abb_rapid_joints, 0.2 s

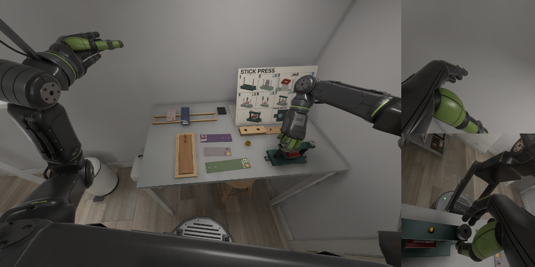R joints 95 44 -109 71 122 -106 -142, 447 -311 126, 0 0 -100, -97 22 0, 36, tips 15 21 124, 24 72 126, 7 72 125, -10 40 66, -21 39 60. L joints 38 35 9 137 25 -88 111, 492 300 457, 85 -53 -5, -53 -85 4, 96, tips 15 12 123, 21 -106 124, 4 -106 125, -13 -107 122, -28 -104 102. Torso joints 464. Base. Camera 100 8 578, 63 6 -78, 10 -100 0
T_ROB_R: MoveAbsJ [95.3,43.7,-109.4,70.6,121.8,-105.6,-141.5], vmax, fine, tool0;
T_ROB_R: g_MoveTo 35.5;
T_ROB_R: Set_thumb [15.1,21.4,124.4];
T_ROB_R: Set_index [23.9,71.8,125.5];
T_ROB_R: Set_middle [6.7,71.9,125.3];
T_ROB_R: Set_ring [-9.8,39.8,65.9];
T_ROB_R: Set_little [-21.4,39.0,59.6];
T_ROB_L: MoveAbsJ [38.3,35.4,8.6,137.2,25.0,-88.0,110.8], vmax, fine, tool0;
T_ROB_L: g_MoveTo 96.0;
T_ROB_L: Set_thumb [15.0,12.0,123.1];
T_ROB_L: Set_index [21.1,-105.6,124.2];
T_ROB_L: Set_middle [4.0,-106.2,125.3];
T_ROB_L: Set_ring [-12.6,-106.9,121.5];
T_ROB_L: Set_little [-28.2,-104.4,102.2];
Set_torso [464.1];
Set_base [0.0,0.0,0.0];

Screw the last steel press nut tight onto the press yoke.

T_ROB_R: MoveAbsJ [95.3,43.5,-109.4,70.4,121.6,-105.7,-141.6], vmax, fine, tool0;
T_ROB_R: g_MoveTo 35.8;
T_ROB_R: Set_thumb [15.0,21.3,124.5];
T_ROB_R: Set_index [24.0,72.5,125.5];
T_ROB_R: Set_middle [6.7,72.4,125.3];
T_ROB_R: Set_ring [-9.9,39.9,65.5];
T_ROB_R: Set_little [-21.4,39.6,58.9];
